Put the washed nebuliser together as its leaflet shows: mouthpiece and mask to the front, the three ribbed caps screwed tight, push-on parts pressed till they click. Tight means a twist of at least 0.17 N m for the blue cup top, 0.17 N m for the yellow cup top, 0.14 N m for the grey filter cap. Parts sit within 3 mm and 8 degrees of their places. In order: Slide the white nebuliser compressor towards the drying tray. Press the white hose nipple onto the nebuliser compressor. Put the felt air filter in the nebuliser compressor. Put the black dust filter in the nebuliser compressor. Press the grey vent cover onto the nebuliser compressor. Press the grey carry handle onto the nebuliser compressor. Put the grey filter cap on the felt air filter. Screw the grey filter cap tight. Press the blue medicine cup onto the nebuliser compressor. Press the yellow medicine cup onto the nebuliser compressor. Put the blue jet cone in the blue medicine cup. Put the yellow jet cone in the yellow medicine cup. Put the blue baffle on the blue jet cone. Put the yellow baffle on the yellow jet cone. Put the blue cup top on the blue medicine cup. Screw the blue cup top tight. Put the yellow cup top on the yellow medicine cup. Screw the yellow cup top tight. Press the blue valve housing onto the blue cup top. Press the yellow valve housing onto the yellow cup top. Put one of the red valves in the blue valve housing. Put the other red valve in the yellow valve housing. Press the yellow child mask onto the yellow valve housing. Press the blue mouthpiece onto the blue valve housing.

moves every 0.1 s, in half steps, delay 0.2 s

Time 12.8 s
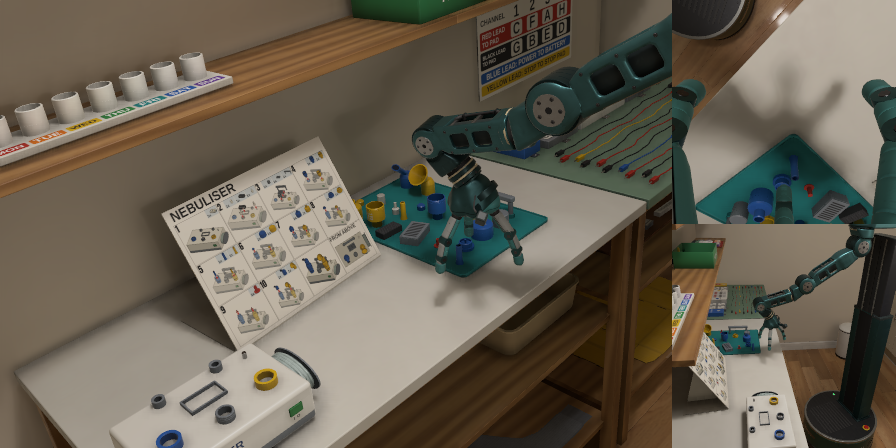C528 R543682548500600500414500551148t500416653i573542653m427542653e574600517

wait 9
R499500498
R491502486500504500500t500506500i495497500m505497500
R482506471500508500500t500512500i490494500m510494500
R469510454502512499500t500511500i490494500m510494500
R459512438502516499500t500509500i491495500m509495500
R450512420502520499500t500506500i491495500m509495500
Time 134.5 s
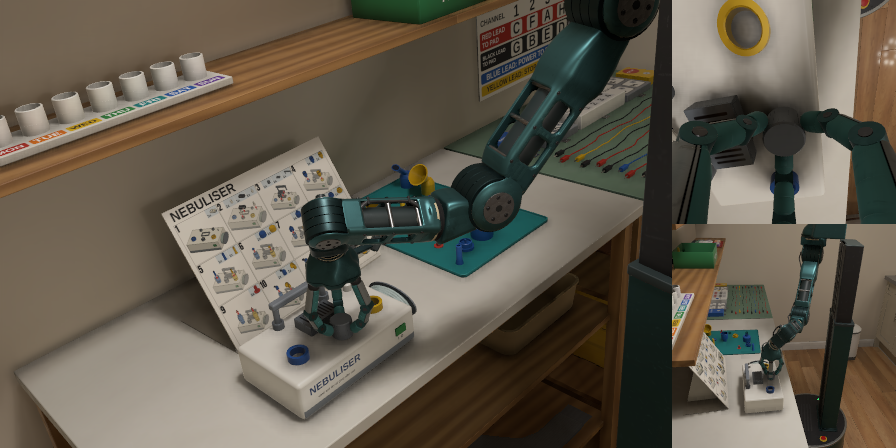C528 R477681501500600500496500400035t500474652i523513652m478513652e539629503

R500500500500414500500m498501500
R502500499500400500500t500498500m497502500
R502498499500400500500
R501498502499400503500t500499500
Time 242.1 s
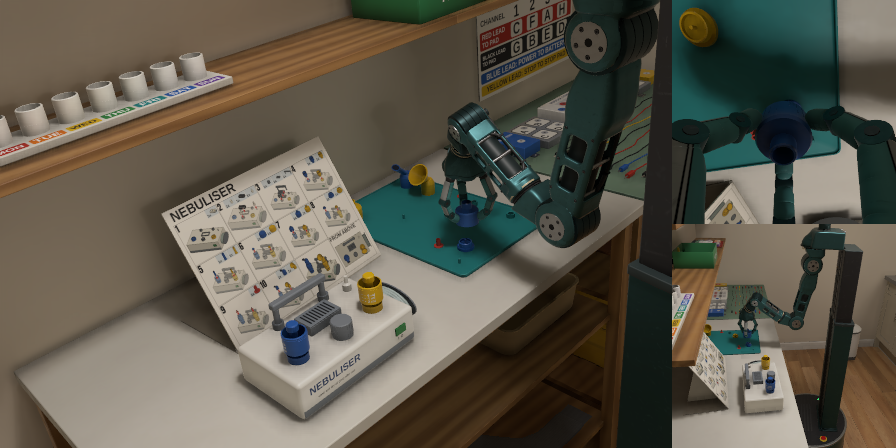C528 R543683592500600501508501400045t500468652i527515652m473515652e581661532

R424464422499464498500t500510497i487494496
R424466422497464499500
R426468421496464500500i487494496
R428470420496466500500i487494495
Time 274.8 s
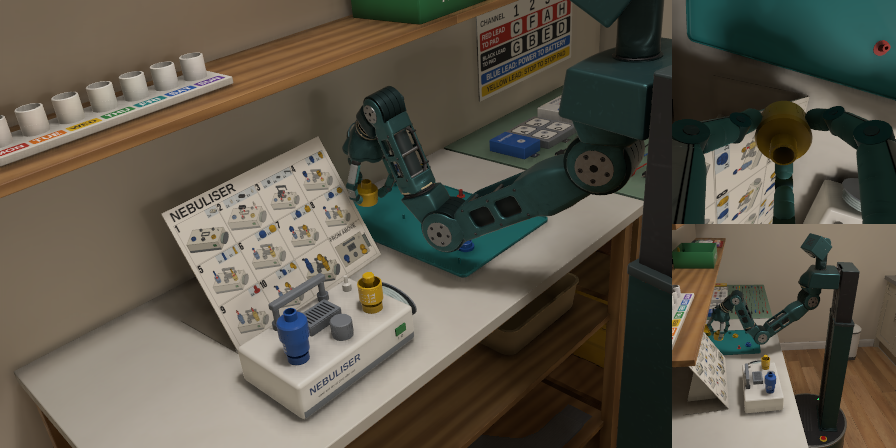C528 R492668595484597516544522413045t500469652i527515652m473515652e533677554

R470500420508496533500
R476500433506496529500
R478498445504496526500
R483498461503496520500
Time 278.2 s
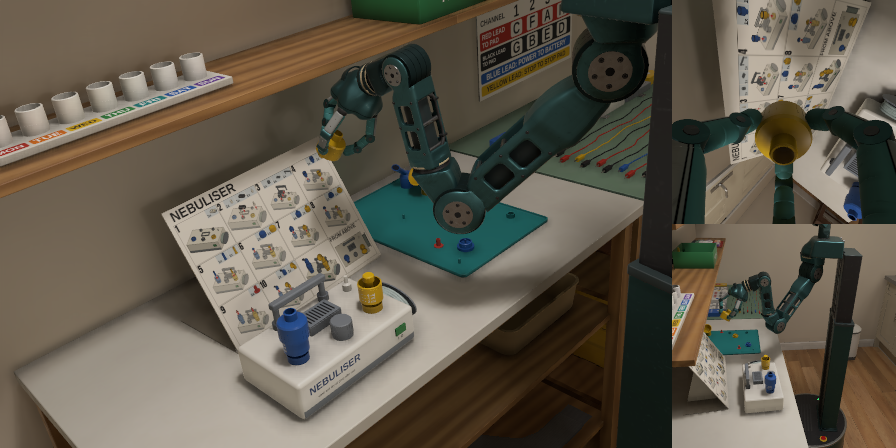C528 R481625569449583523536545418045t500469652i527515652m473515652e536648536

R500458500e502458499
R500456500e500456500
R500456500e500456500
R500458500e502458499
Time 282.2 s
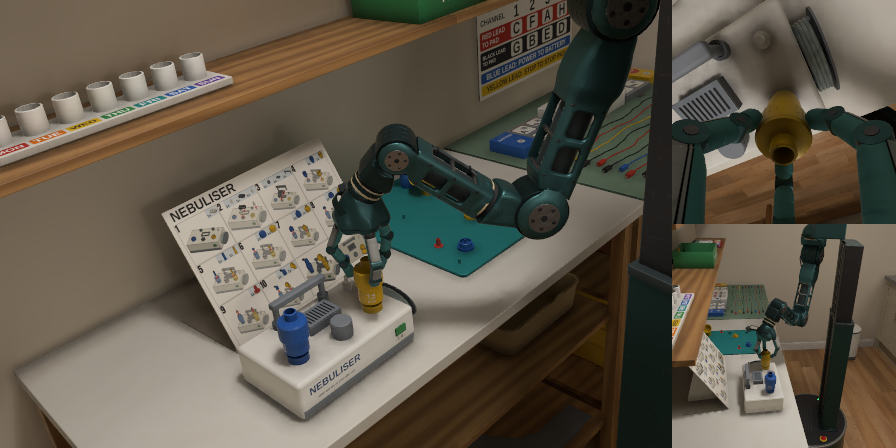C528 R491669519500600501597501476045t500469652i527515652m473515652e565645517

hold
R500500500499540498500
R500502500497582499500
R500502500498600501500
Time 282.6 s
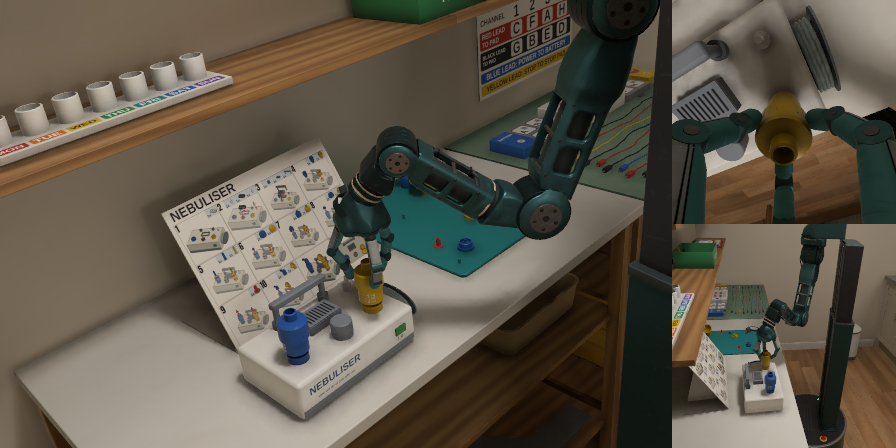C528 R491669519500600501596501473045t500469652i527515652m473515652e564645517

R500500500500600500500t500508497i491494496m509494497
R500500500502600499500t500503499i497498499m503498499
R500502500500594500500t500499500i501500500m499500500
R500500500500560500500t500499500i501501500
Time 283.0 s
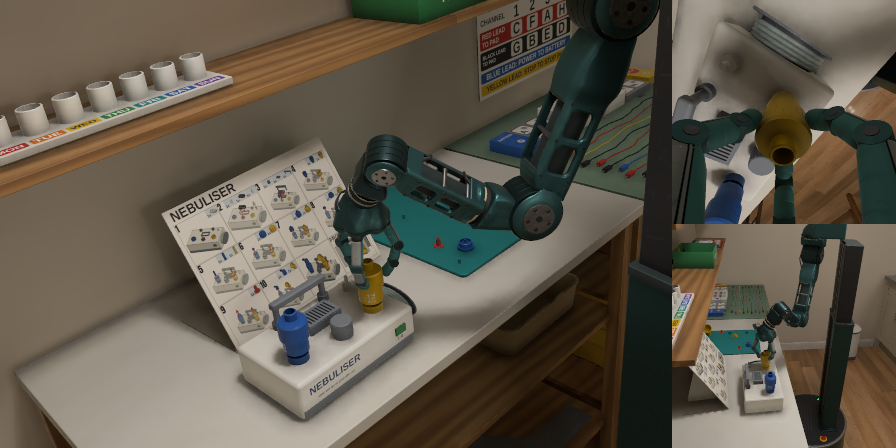C528 R491669519500600500555500417046t500468652i527515652m473516652e557642513

R501500502500516500500t500498500i501501500m499501500
R500500500499462498500t500498500i502501500m498501500
R500500500499422498500t500496500i503502500m497502500
R500500500500404500500t500497500
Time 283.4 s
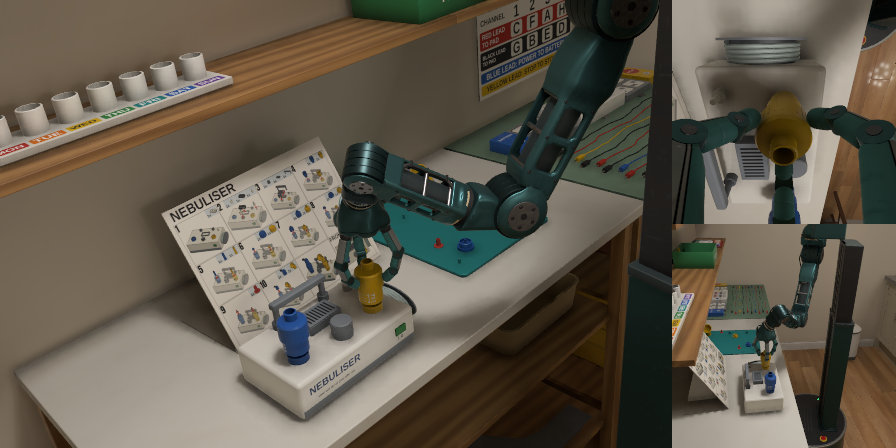C528 R491669519500600500527500404050t500466652i529517652m471517652e555641513

R503500501501400502500t500503500i497498500m503498500
R501500502501400502500
R500500500498406501500t500505500
R500500500498440501500t500499500i496498500m504498500
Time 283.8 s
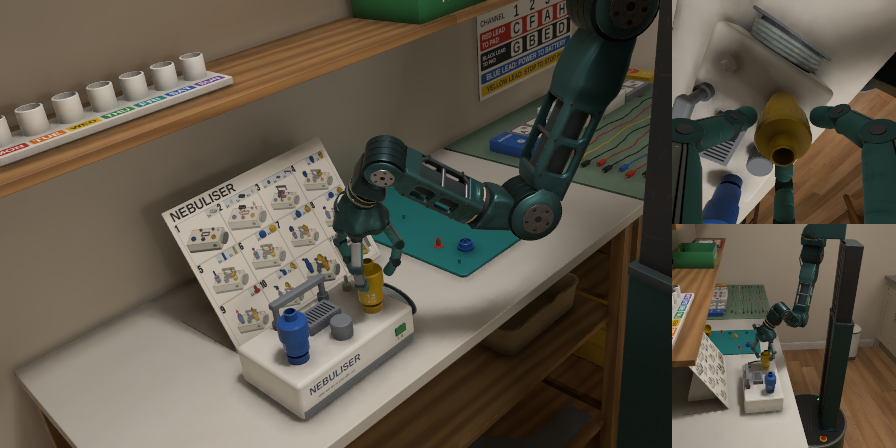C528 R491670519501600500582500443052t500465652i529517652m471517652e563645516

Rt500503499i497498499m503498499
Rt500507498i492495497m507496497
R500500500500506500500t500511497i488493495m512493495
R500500500500540500500i487493495m512493495
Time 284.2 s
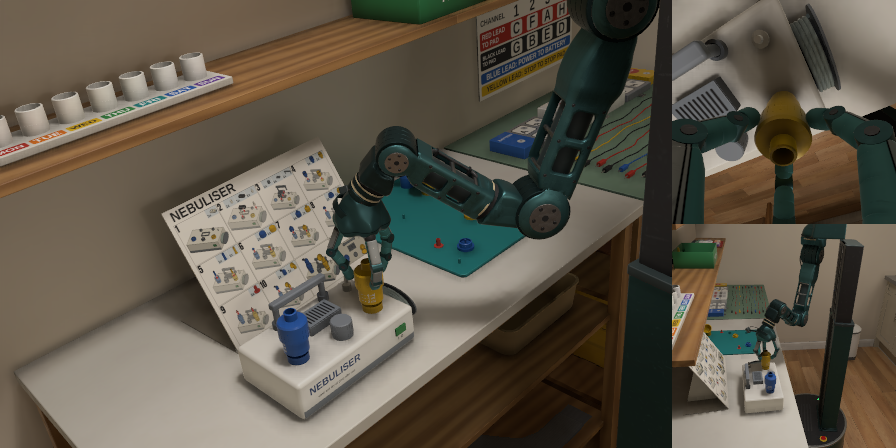C528 R491669519500600500597500476048t500467652i527516653m473516653e565645518

R500500500500578500500
R500500500500598500500
R500500500500600500500t500507498i491495497m509495497
R500500500502600499500t500502499i497498499m503498499
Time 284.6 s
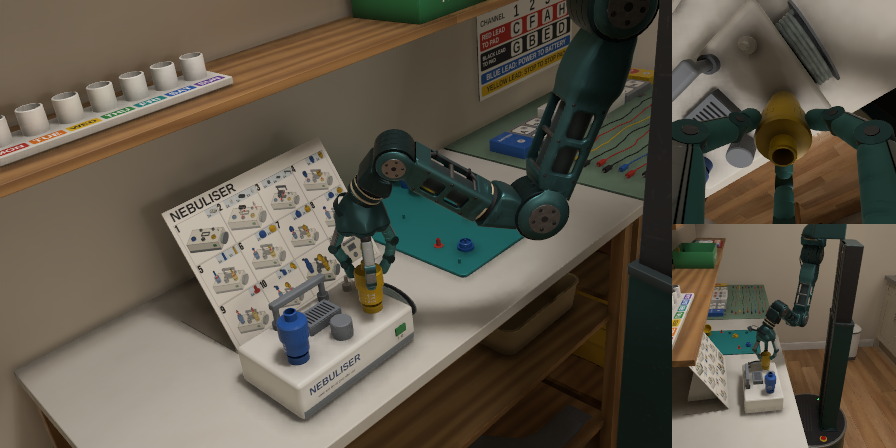C528 R491670519500600500582500442045t500468652i526515652m474515652e562644515

R500500500502594499500t500499500i501500500m499500500
R501498502500560500500t500499500i501501500m499501500
R501498502500516500500t500498500i502501500m499501500
R501500502499462498500t500498500i502501500m498501500
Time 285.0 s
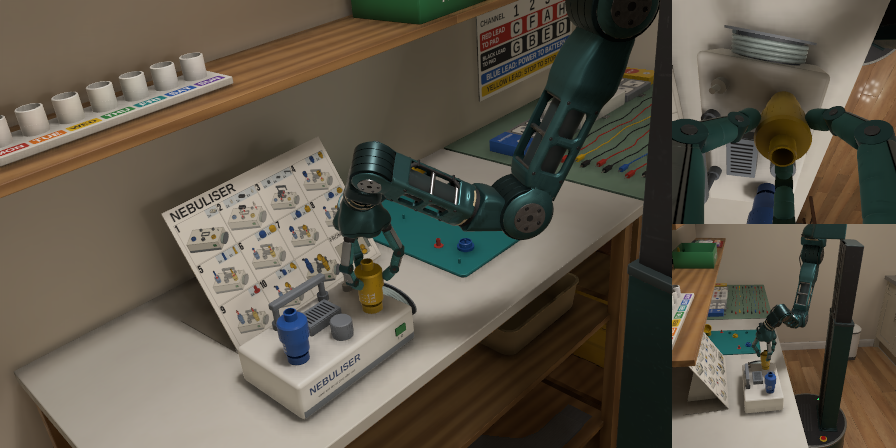C528 R491670519500600500532500405047t500467652i527516652m473516652e555641512

R500500500499422498500t500497500i503502500m497501500
R500500500500402500500i502501500
R500500500501400502500t500503500i498499500m502499500
R501500502498400501500t500505500i496498500m504498500
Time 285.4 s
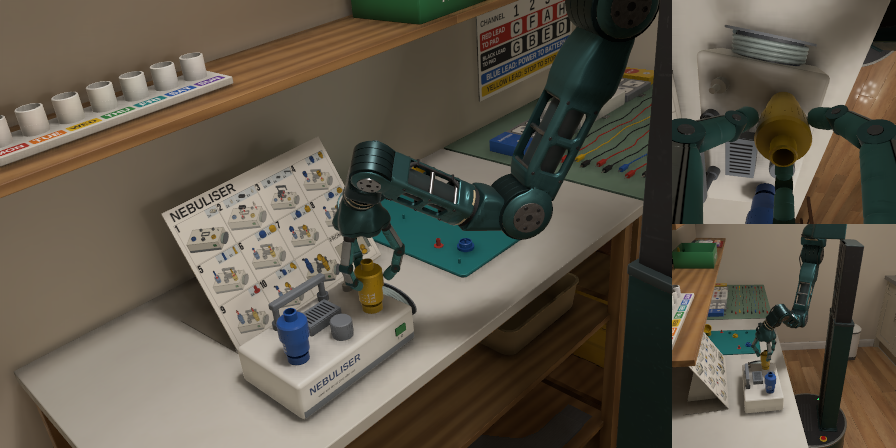C528 R491670519501600500549499413053t500464652i530517652m471517652e557642513

R500500500498406501500t500505500
R500500500499440503500t500499500i496498500m504498500
Rt500502499i497498499m502499499
Rt500506498i492496497m507496497
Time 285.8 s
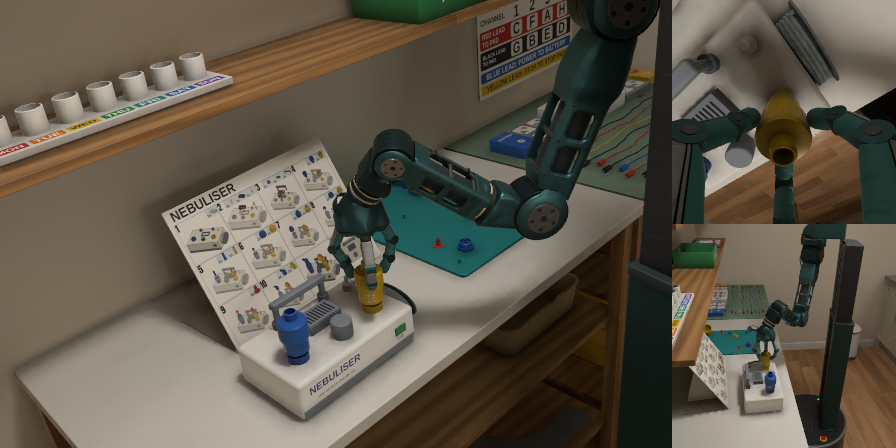C528 R491670519500600500594499466049t500467653i528516652m472516652e564645517

R500500500500506500500t500510497i488493495m512493495
R500500500499540498500t500510497i487493495
R500500500499578498500m512493496
R500500500502598499500
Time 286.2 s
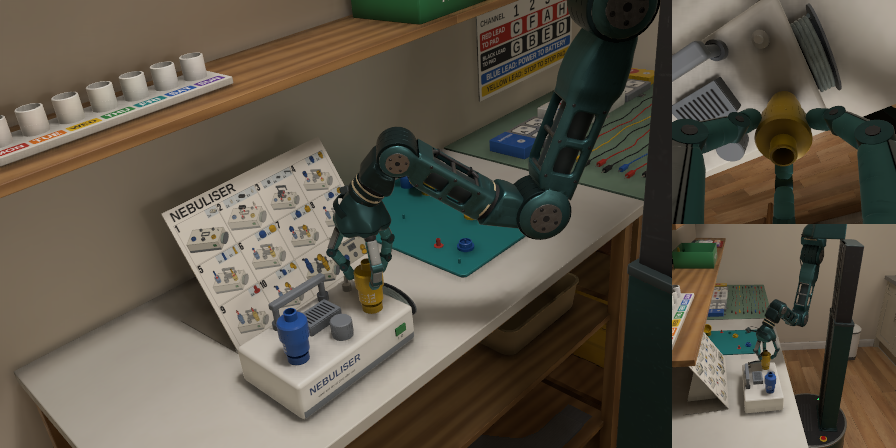C528 R491670519499600500597500474046t500468652i527516652m473515652e565646518

R500500500502600499500t500507498i491495497m509495497
R500500500500600500500t500502499i497498499m503498499
R501500502500594500500t500499500i501500500m499500500
R501500502502560499500t500499500i501501500m499501500
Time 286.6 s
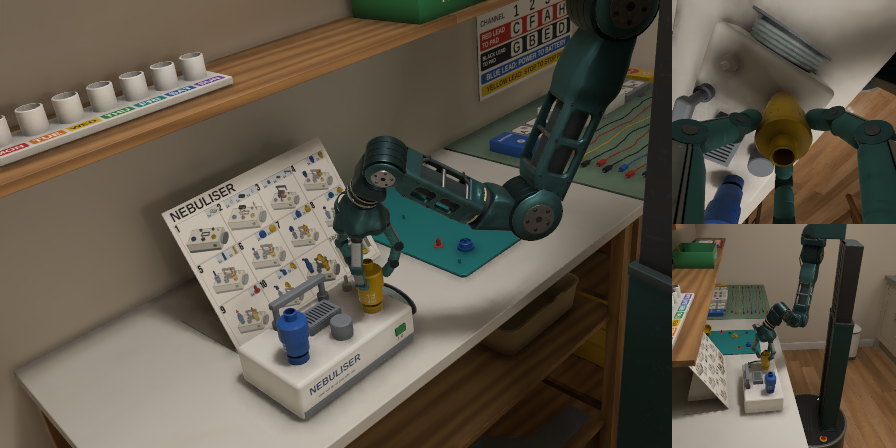C528 R491670519500600500556500417046t500468652i527516652m473515652e558642513

R500500500502516499500t500498500i502501500m499501500
R500500500500462500500t500497500i502501500m498501500
R502500499500422500500i502501500
R500498500500404500500i502501500m498501500
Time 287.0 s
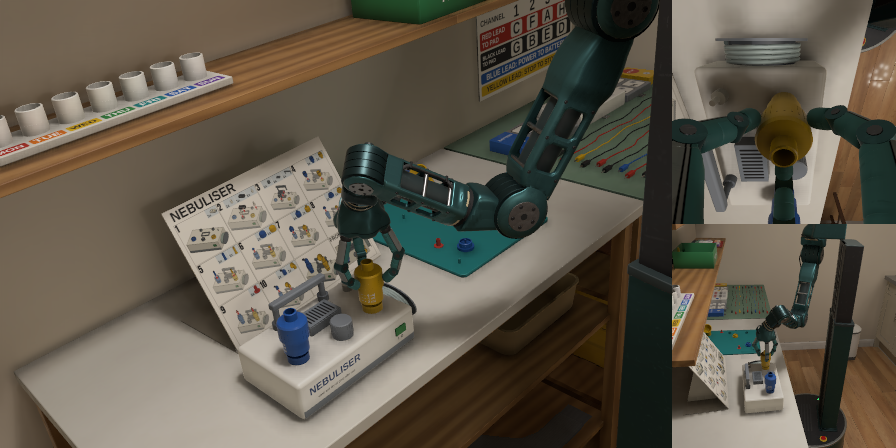C528 R491670519500600500524500403050t500467652i529517652m471517652e554641512

R500498500500400500500t500502500i498499500m502499500
R501500502498400501500t500504500i496498500m504498500
R501500502498406501500
R500500500498440501500t500504500i496498500m504498500
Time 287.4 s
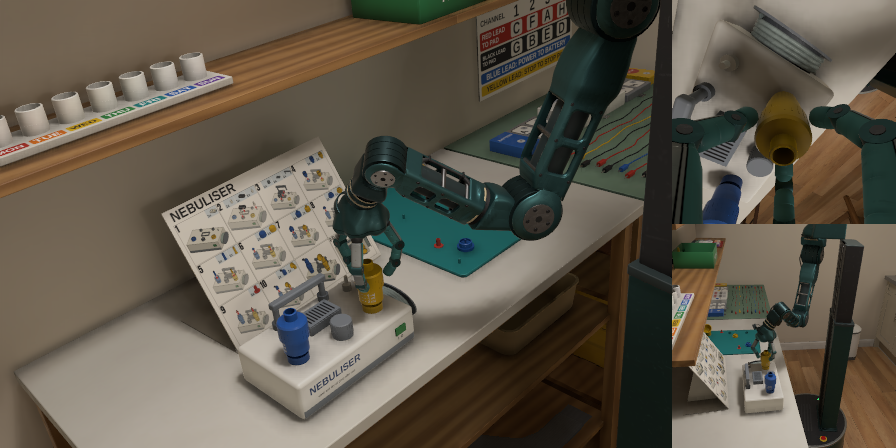C528 R491670519501600500577500436053t500465652i530518652m470517652e561644515

R500500500t500499500i499499500m499500500
Rt500503499i495497498m505497498
R500500500500508500500t500507498i491495497m510494497
R500500500500540500500t500510497i488493495m513492495
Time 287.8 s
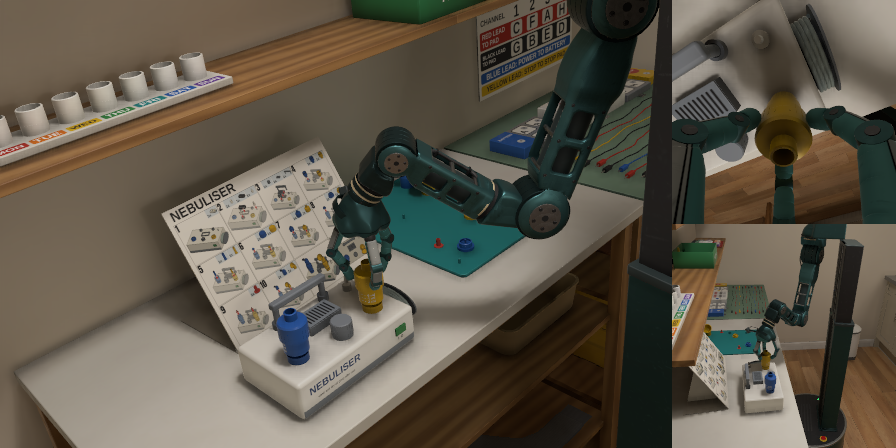C528 R491670519500600500597500476048t500467652i528516653m472516653e565645518

R500500500500578500500
R500500500502596499500
R500500500502600499500t500507498i492495497m509495497
R500500500500600500500t500502499i497498499m503498499
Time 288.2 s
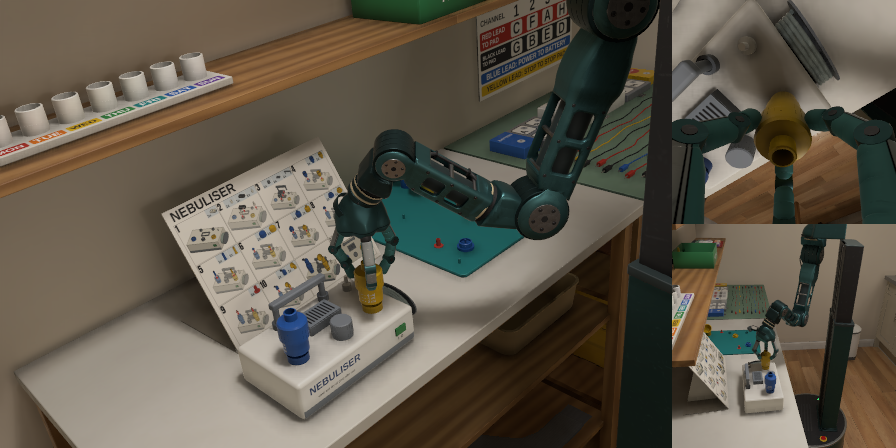C528 R491670519500600499582500442045t500468652i526515652m473515652e562644515

R500500500500594500500t500499500i501500500m499500500
R500500500502560499500t500499500i501501500m499501500
R500500500502522499500t500498500i502501500m499501500
Rt500497500i502501500m498501500
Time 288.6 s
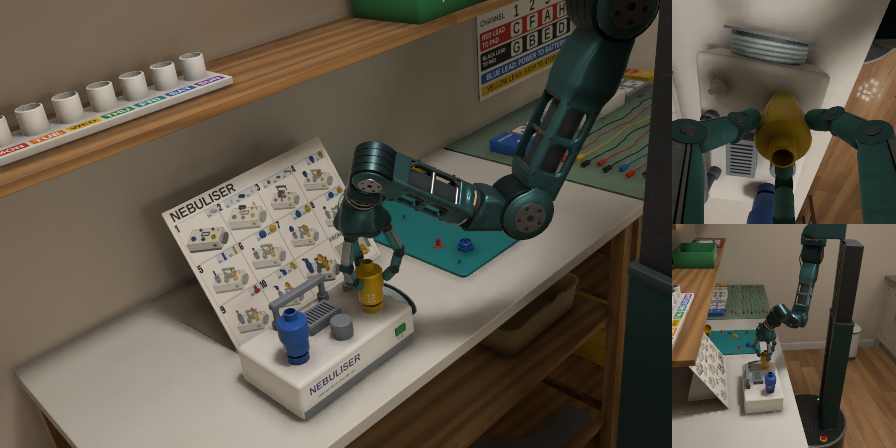C528 R491670519500600500527500404048t500467652i527516652m472516652e554641512

R500500500500500500500t500497500i502501500m498501500
Rt500499500
Ri502501500m498501500
R500500500500492500500t500499500i502501500
R500500500500458500500i502501500
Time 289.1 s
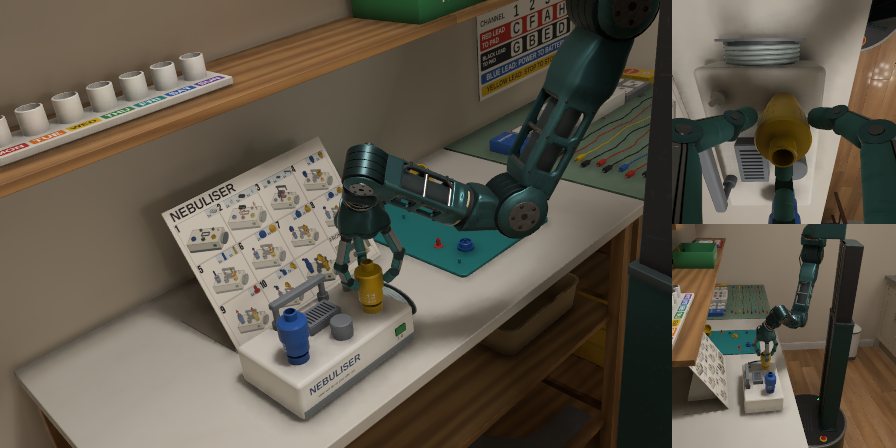C528 R491670519500600500523500403054t500464652i530517652m470518652e554641512

R500500500500422500500
R501498502500404500500
R501498502500400500500t500502500i498499500m502499500
R501500502498400501500t500504500i496498500m504498500
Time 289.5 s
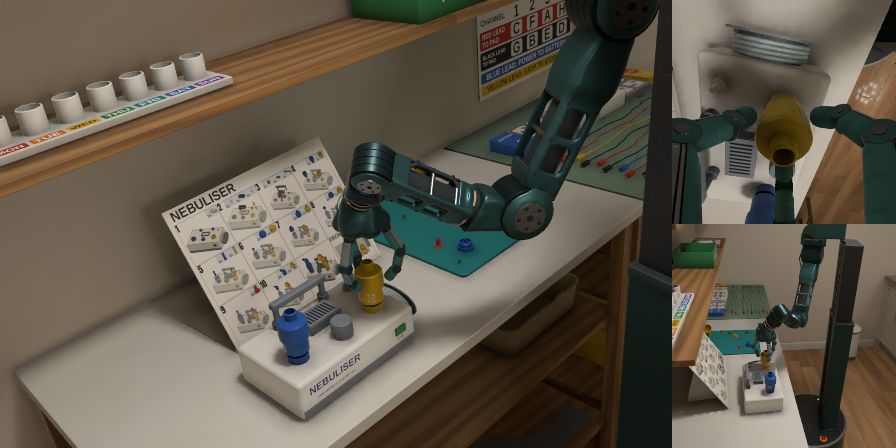C528 R491670519500600500549500413057t500463652i531518652m468518652e558642513

R500500500498408501500
R500500500501442502500t500504500i496498500m504498500
R500500500501478502500t500504500i496498500m504498500
Ri501500500m500500501
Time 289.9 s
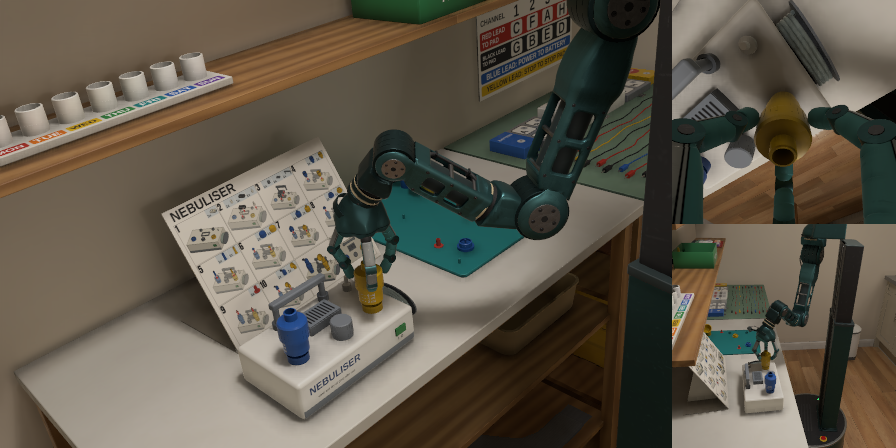C528 R491670519500600500594500466050t500466652i529517652m471517652e565645517

R500500500499506498500t500501500i497498499m503498499
R500502500499540498500t500505498i492495497m508495497
R501502502499578498500t500509497i487493495m513492494
R500500500500598500500m513493495
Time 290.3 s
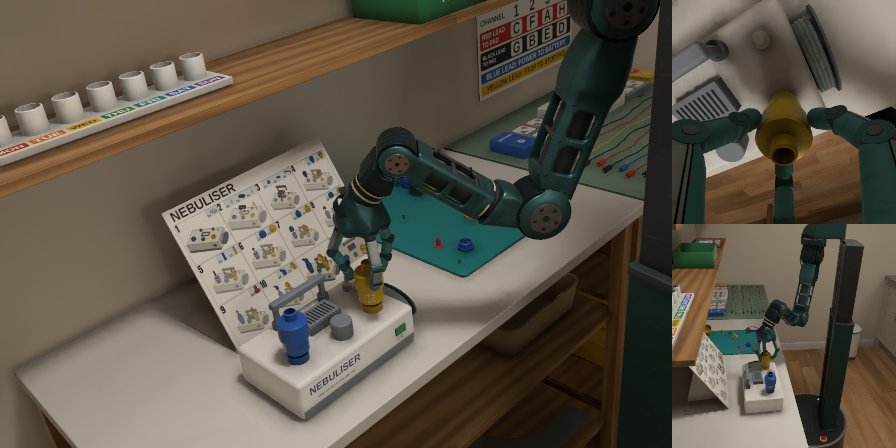C528 R491670519500600500596500472048t500468652i528516652m472516653e564645517

R500500500500600500500t500506498i491495497m509495497
R500500500500600500500t500502499i497498499m503498499
R500500500502594499500t500499500i501500500m499500500
R500500500502560499500t500498500i502501500m499501500
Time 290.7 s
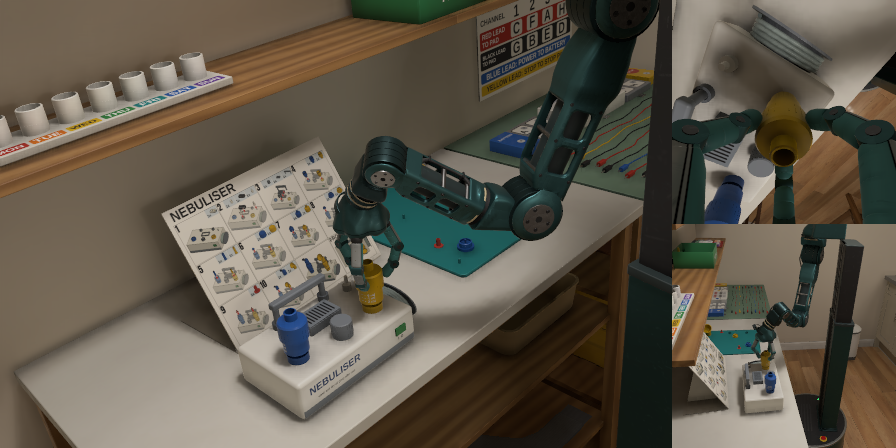C528 R491670519500600499563499422046t500469652i527516652m473515652e560643514

R500500500500516500500t500498500i502501500m498501500
R500500500500462500500t500497500i502501500m498501500
R502500499500422500500i502501500m498501500
R503500501500404500500t500498500i502501500m497502500
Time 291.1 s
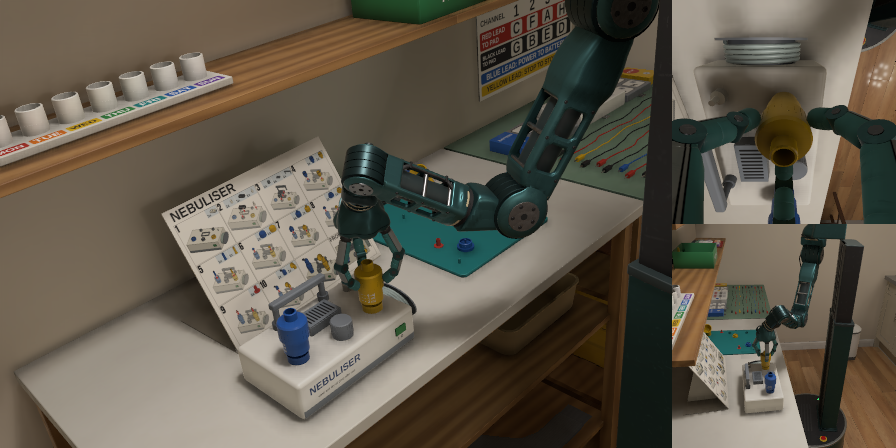C528 R491670519500600500527500404051t500466652i529517652m471517652e555641513

R501500502500400500500t500502500i498499500m502499500
R498500501500400500500t500504500i497498500m504498500
R500500500498408501500
R500498500499440503500t500504500i497498500m504498500
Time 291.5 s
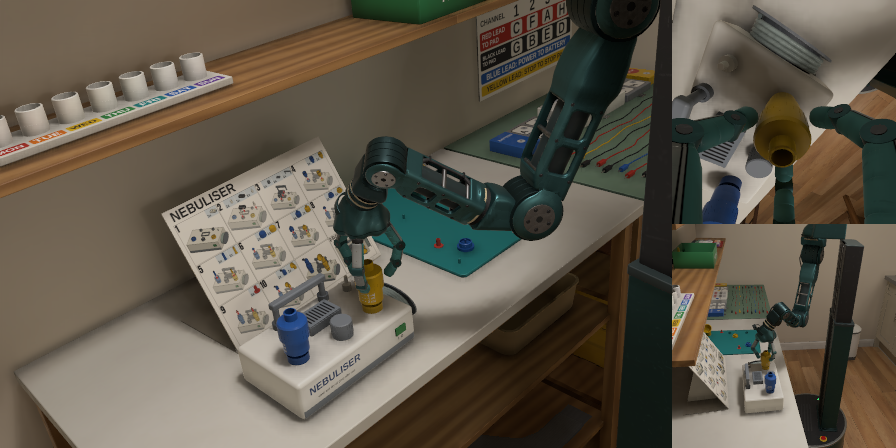C528 R491670519501600500583499444053t500465652i530517652m470517652e563645516

Rt500499500i497498500m501500500
Rt500501500i499499500m502499499
R500500500500508500500t500504499i494496498m507496498
R500502500499540498500t500509497i489494496m512493495
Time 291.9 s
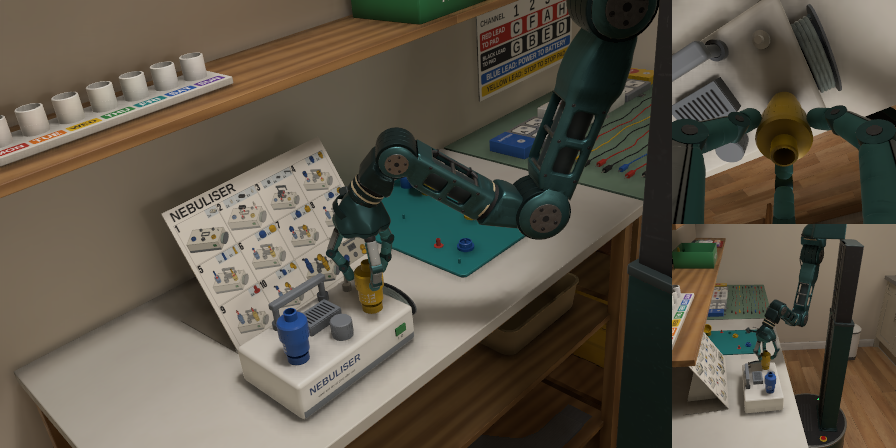C528 R491670519500600500597500476049t500467652i528516652m472516653e565646518

R500502500499576498500t500510497i488493495m513493495
R500500500500596500500
R500500500502602499500t500507498i492495497m509495497
R500500500502602499500t500502499i497498499m503498499
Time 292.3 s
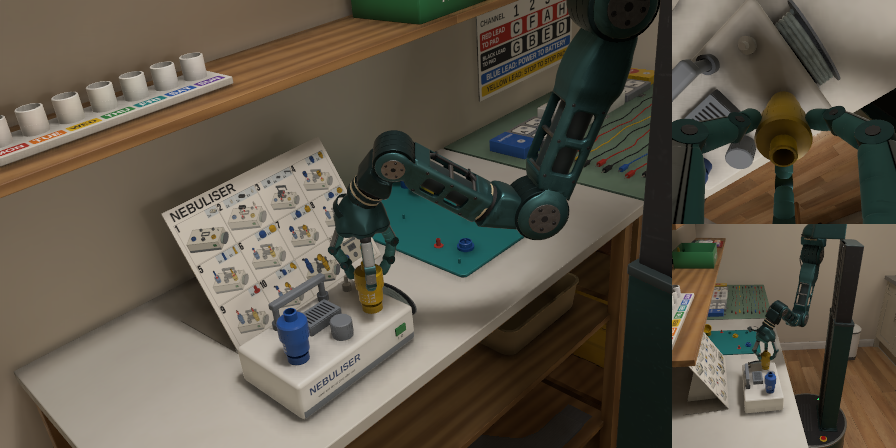C528 R491670519500600499587499450045t500468652i527515652m474515652e563645516

R501500502500592500500t500499500i501500500m499500500
R501500502500558500500t500499500i501501500m499501500
R500500500500516500500t500498500i502501500m499501500
R500500500500464500500t500497500i502501500m498501500
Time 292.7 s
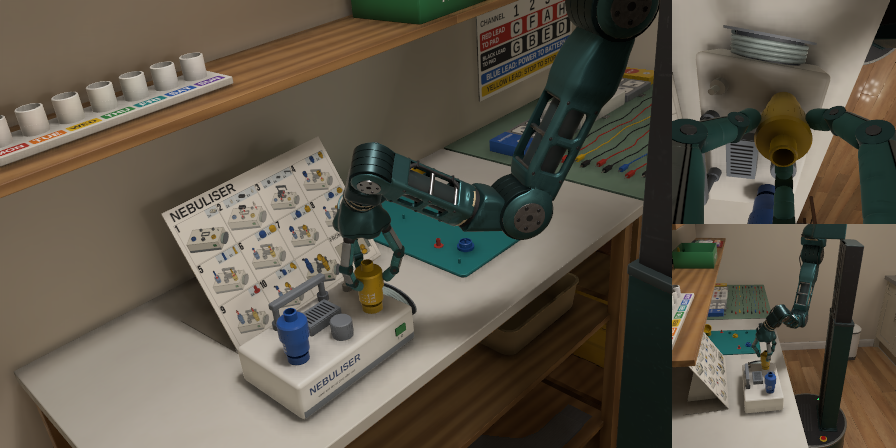C528 R491670519500600500532500405047t500467652i527516652m473516652e556641513

R500500500500422500500i502501500
R501498502500402500500i502501500m497502500
R500498500500400500500t500502500i499499500m502499500
R500500500500400500500t500504500i497498500m504498500
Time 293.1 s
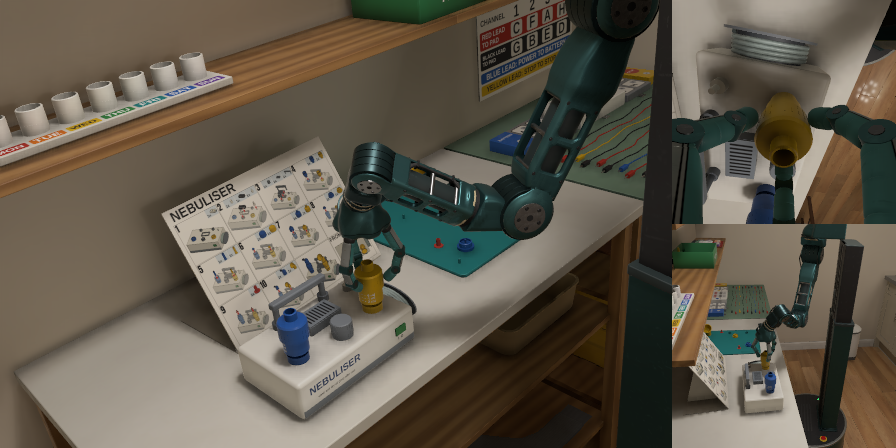C528 R491670519500600500549500413053t500464652i530517652m471517652e558642513

R500500500499406503500
R501500502499440503500t500504500i497498500m504498500
Rt500500501i499500500m501499500
Rt500503499i495497499m506496498
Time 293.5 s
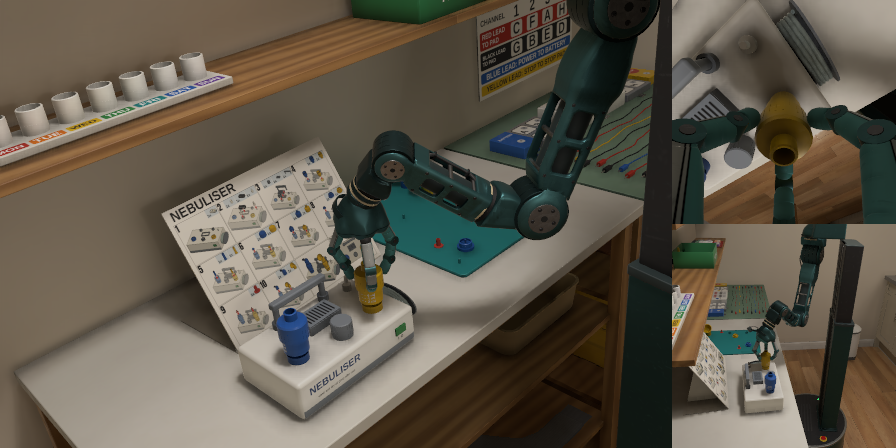C528 R491670519500600500596500472049t500467652i529516652m472516653e565646518

R500500500500508500500t500507498i490494497m511494496
R500500500500540500500t500510497i488493496m513492495
R501500502499578498500t500509497
R500500500500596500500t500508497
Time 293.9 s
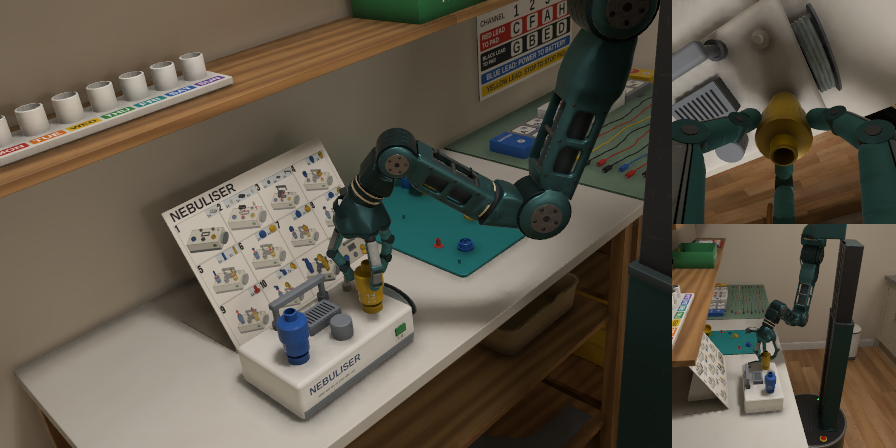C528 R491670519500600500596500471046t500468652i527516652m473515652e565645517

R500500500502600499500t500506498i492495497m509495497
R500500500502600499500t500502500i497498499m503498499
R501500502500594500500t500499500i501500500m499500500
R501500502500560500500t500499500i501501500m499501500
